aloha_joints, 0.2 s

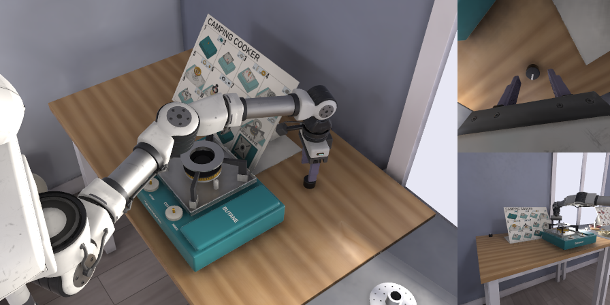R joints -40 97 108 49 73 82 9, 889 206 62, -2 1 -100, 26 97 0, 56. Torso joints 598. Base. Camera 294 -622 1089, 29 66 -70, 91 -41 -1
[-0.706, 1.692, 1.893, 0.855, 1.273, 1.433, 0.152, 0.51, 0.598, 0.000, 0.000, 0.000]

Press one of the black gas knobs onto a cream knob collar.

[-0.712, 1.671, 1.899, 0.864, 1.283, 1.403, 0.148, 0.51, 0.599, 0.000, 0.000, 0.000]
